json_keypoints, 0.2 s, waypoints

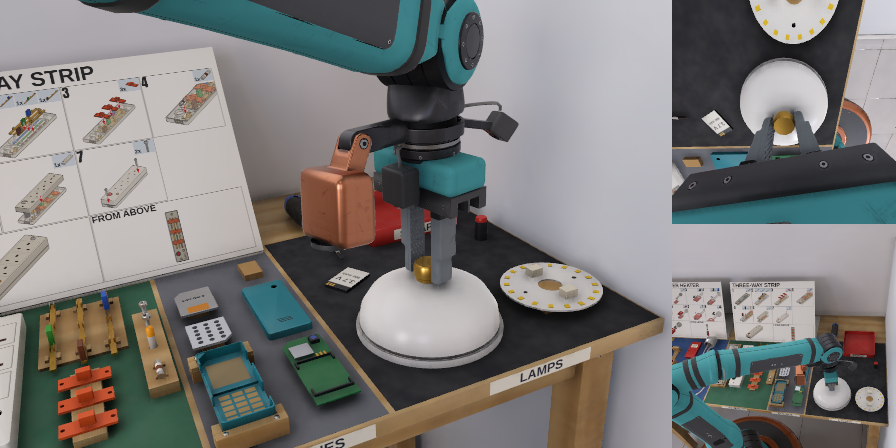R 485 10 73, 0 0 -100, -31 -95 0, 29. Camera -18 -269 369, 72 57 -39, 60 -80 -7
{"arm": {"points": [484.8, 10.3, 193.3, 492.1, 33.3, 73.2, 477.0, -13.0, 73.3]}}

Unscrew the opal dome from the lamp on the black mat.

{"arm": {"points": [485.3, 9.5, 193.3, 510.2, 28.8, 73.2, 459.4, -9.7, 73.4]}}
